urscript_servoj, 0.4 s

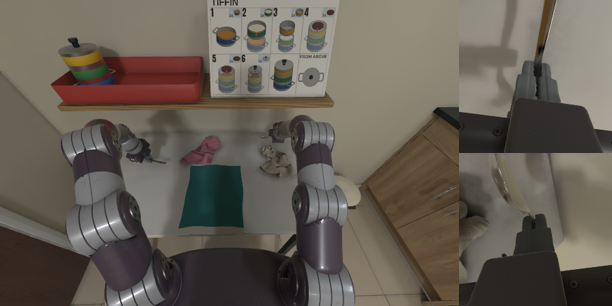R joints 5 57 0 75 0 6 -91, 717 -246 54, 66 -6 -75, 75 -6 66, 2. L joints 26 34 26 69 15 38 -138, 549 388 51, 27 -5 -96, -95 17 -27, 7. Torso joints 562. Base. Head 0 48. Camera 23 1 686, 67 0 -75, 0 -100 0
servoj([0.0886, 0.9974, -0.0047, 1.3126, 0.0057, 0.1084, -1.5814]) # right
rq_move(250) # right
servoj([0.4570, 0.6003, 0.4554, 1.2086, 0.2634, 0.6688, -2.3999]) # left
rq_move(236) # left
set_torso([0.562])
set_base([0.000, 0.000, 0.0000])
set_head([-0.0012, 0.8380])

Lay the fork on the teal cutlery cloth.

servoj([0.0845, 0.7516, 0.1289, 1.6597, 0.0141, -0.3060, -1.5858]) # right
rq_move(247) # right
servoj([0.3959, 0.3794, 0.5183, 1.4242, 0.2261, 0.6096, -2.2715]) # left
rq_move(243) # left
set_base([0.000, 0.000, 0.0003])
